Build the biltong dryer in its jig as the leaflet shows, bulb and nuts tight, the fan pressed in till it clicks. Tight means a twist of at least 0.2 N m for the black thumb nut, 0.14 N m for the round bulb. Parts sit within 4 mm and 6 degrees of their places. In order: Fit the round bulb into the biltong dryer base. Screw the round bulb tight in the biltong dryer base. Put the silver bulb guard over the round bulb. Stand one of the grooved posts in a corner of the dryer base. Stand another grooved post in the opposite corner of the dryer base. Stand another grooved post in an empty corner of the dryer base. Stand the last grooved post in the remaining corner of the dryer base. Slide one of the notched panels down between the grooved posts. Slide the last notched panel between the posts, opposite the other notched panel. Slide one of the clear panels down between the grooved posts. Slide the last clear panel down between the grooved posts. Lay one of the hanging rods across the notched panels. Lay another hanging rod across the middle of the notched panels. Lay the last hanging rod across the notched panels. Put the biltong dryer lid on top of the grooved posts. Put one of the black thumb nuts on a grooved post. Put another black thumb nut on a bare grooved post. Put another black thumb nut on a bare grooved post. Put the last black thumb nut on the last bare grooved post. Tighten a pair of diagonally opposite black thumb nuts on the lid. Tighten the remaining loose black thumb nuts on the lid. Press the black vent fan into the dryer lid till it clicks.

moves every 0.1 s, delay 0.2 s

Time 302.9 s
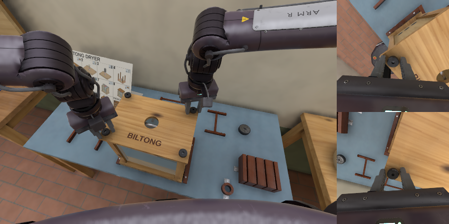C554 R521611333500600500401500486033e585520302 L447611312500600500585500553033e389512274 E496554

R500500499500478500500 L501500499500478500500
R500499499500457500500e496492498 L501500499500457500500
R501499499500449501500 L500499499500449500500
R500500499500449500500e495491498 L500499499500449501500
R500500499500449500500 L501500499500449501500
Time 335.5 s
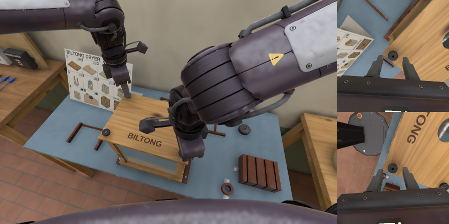C554 R508604293500600500461500592044e573492285 L459604351500600500553500415044e413516295 E496554

R501501499501445500500 L501501499501448500500e502501501
R500502498501445500500 L500502499500448500500
R500502499500446500500e492494495 L500501498500448500500e498509504
R500502499500450499500 L500503499500452499500
R500508499500468500500 L500508499500471500500
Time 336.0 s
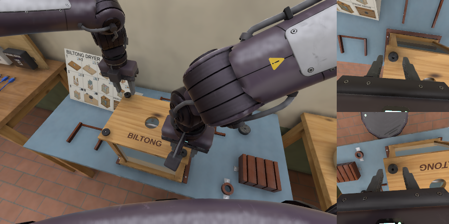C554 R508605293499600500401499514044e570489282 L459605351500600500600500496044e412518296 E496554

R500513499500489500492 L500513498500490500492
R501512499 L501511499
R501507499 L501507499
R500503498
R500500498 L501500498
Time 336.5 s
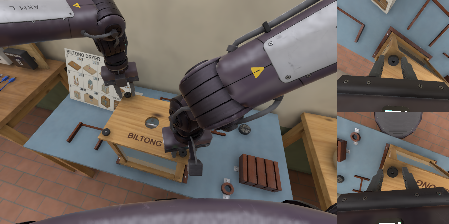C554 R509610293500600500401500486036e566489284 L459610351500600500597500523036e411522297 E496554

hold
R500499499500500500464 L500499499500500500464
hold
hold
hold
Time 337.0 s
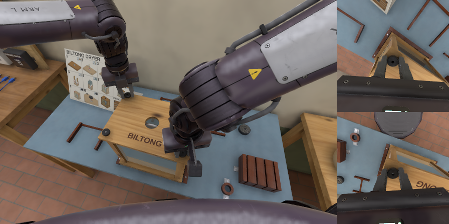C554 R508610293500600500401500486025e566490285 L459610351500600500597500523025e411522298 E496554

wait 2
R500501499 L500500499
R500501499500503500500 L500501499501504500500
R500501499500522500500 L500501499500523500500e504495500
R500501499500543500500 L500501499500543500500
R500501499500552500500e505508508 L500501499500552500500e507490498
R500501499500554500500 L500501499500554500500
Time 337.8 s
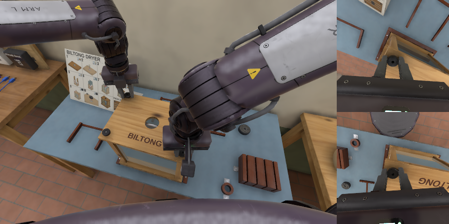C554 R508610293500600500402500519024e566491287 L459610352500600500599500489025e412520297 E496554

R501501499500554500500 L500501499500554500500
R501501499500554501500e505508509 L500501499500554501500e509489498
R500501499500555500500 L500501498500554501500e506493499
R500501499500555500500 L500501498500555500500
R500501499500554500500 L500501499500555500500e502502502
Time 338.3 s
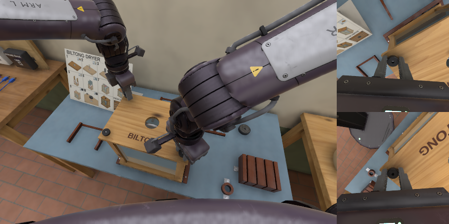C554 R508610293500600500464500593024e569495290 L459610352500600500542500409025e415515296 E496554

R500501499500554500500 L500501499500554501500e501504503
R500501499500554501500 L500501499500554501500
R500501499500554501500e504509506 L500501498500554500500e501503502
R501501499500555500500 L500501498500554500500
R500501499500555500500 L499501499500554501500e502502502
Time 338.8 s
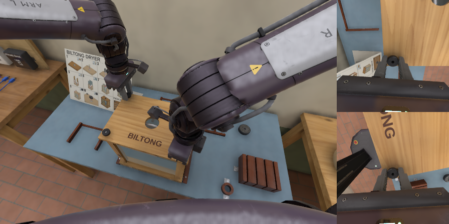C554 R508610293500600501552500585024e572499293 L459610352500600500453500412025e415514296 E496554

R500501499500554501500 L500501499500554501500
R500501499500554501500e503509506 L500501499500554500500e502502502
R500501499500554500500 L500501498500554501500e500505502
R500501499500554500500 L499501498500554501500
R500501499500555501500e504509506 L499501499500554500500e501502502
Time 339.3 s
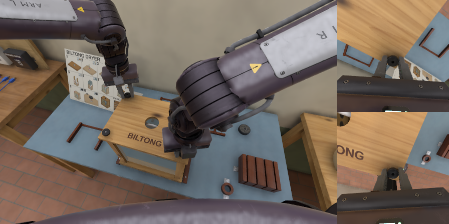C554 R508610293500600500599500490024e573503297 L459610352500600500400500505025e415514296 E496554

R500501499500555501500 L499501499500554501500e501503503
R500501499500554500500 L499501499500555501500e501503502
R500501499500554500500 L499501499500555500500e501503502
R500501499500554501500 L499501499500554500500e502501501
R500501499500554501500 L499501499500554501500e503501502
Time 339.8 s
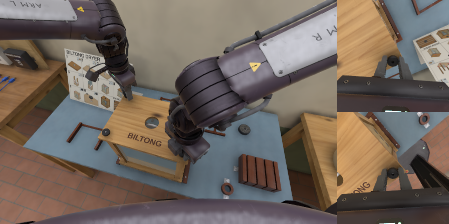C554 R508610293500600500543500410024e575508299 L459610352500600500453500588025e414515296 E496554

R500501499500554500500 L499501499501554501500
R500501499500555500510 L499501499500554500510
R500501499500554500509e501508504 L499501499500554501508
R500501499500550500500 L500501499501550501500
R500501499500532500500 L500501499501531500500
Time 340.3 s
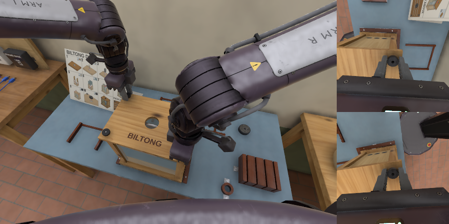C554 R508610293500600500446500416024e576512302 L459610352500600500552500586025e417511295 E496554

L500499499500511500500
R500500499
L500499498
hold
hold
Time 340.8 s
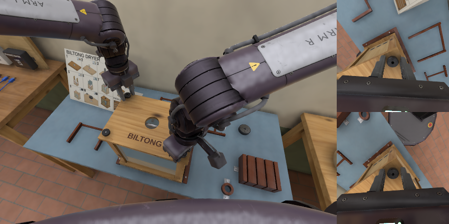C554 R509611293500600500425500434033e577513302 L459611351500600500573500568033e419509294 E496554

hold
R500499499500479500500 L500500499500478500500
R500499499500457500500e499493497 L500500499500456500500
R500500499500449500500 L500499499500449500500
R500500499500449500500 L499499499501449500500
R500499499501448500500e498493496 L500500498501449500500
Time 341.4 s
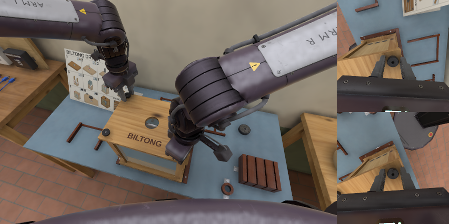C554 R508611293500600500449500414033e576512301 L459611351500600500547500588033e417512295 E496554

R500499499501448500500 L500500498500449500500
R500500498500449500500e498493495 L500499499500449499500
R500500498500449500500 L501499499500449499500
R500500499500448500500 L500500499500449500500e499510504
R500499499500448500500 L500500498500449501500e503502503
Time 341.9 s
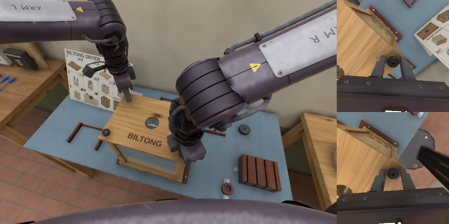C554 R508610293500600500552500414033e575507299 L459610351500600500445500584033e412520297 E496554

R501499499500449500500 L500499499500449500500
R501500499501449500500e497492495 L501499499500448500500e502501501
R500500499501449500500 L500500498500448500500
R500499499500449500500 L500499499501449500500e503498501
R500499498500448500500 L500500499500449500500
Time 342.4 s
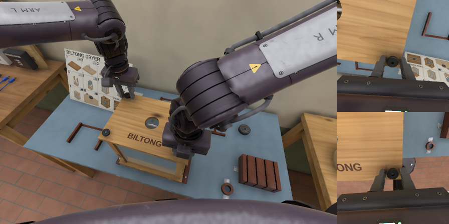C554 R509611293500600501600500495033e573503296 L459611351500600500400500501033e411521297 E496554

R500499499500448500500e496492494 L501499499500449500500e504498501
R500500499500449500500 L500500498500449500500
R500499499500449500500 L500498498500449500500e502501501
R501499499500449500500 L500499498500448500500e503499501
R500500499500449500500 L501499499500448500500e503499501
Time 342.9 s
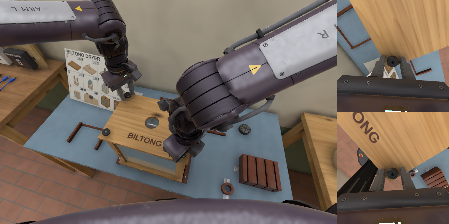C554 R508611293500600500567500574033e572500294 L459611351500600500435500424033e411521297 E496554

R500500499500448500500 L500500499500449500500e502502502
R500499499500448500500 L500500499500449500500e503501502
R501499499500449500500 L500499499500449500500e502501501
R500500498500449500500 L500499499500449500500e501503502
R500500499500449500500 L500499499500448500500e502500501
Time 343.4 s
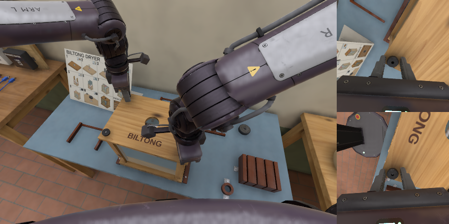C554 R508611293500600500476500597033e569496291 L459611351500600500527500404033e412521297 E496554

R500499499500448500467 L500500498500448500467e502501501
R500499499500448500500 L501500498500449500500e502501501
R501500499500452500500 L501499499500453500500
R501500499500471500500 L500499499500471500500
R500499499500494500500 L500500499500493500500
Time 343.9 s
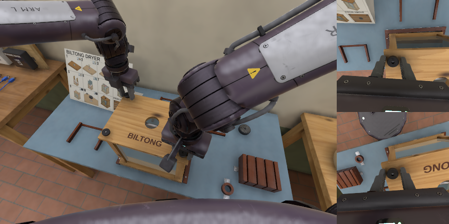C554 R508611293500600500403500525033e566491286 L459611351500600500597500477033e412521298 E496554

R500499499500520500500e501502503 L500500499500520500500e504494500
R500500499500541501500 L500500499500541500500
R500500499500550501500 L500500499500550500500
R500500499500551500500e504507507 L500500499500552500500
R500500499500552500500 L500500499500552500500
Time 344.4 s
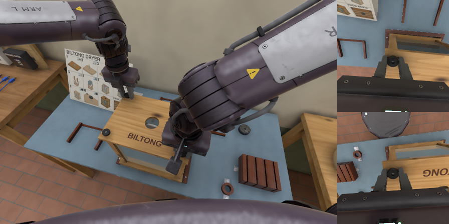C554 R509611293500600500412500548024e568493289 L459611351500600500589500454025e413519297 E496554

R500500499500552500500 L500499499500551500500
R500499499500551500500e505508507 L500499498500551500500
R500499499500551500500 L500499498500551500500e505495500
R500499499500552500500 L500499498500551500500e502501502
R500499499500552500500 L500499498500551500500
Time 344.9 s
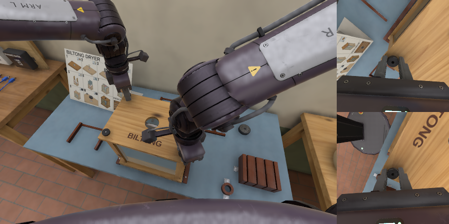C554 R508611293500600500491500600024e570497292 L459611351500600500511500401025e415514295 E496554

R500499499500552500500e504508505 L500499498500551501500e503501502
R500499499500551500500 L500499498500552501500e502504503
R500499499500551500500 L500499499500552500500
R500499499500551500500 L500499499500551500500e502502502
R500499499500552500500 L500499498500551501500
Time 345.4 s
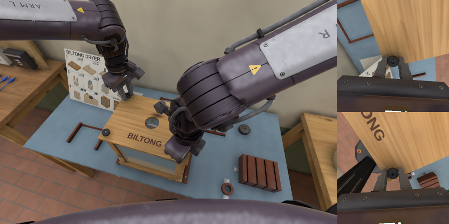C554 R508611293500600500578500563024e572501295 L459611351500600500424500435025e415514295 E496554

R500499499500552500500e503507505 L500499498500551501500e502503502
R500499499500551500500 L500499498500551501500
R500499499500551500500 L500499498500551500500e502502502
R500499499500551500500 L500499498500552501500e503502502
R500499499500552500500 L499499499500552501500e503501502
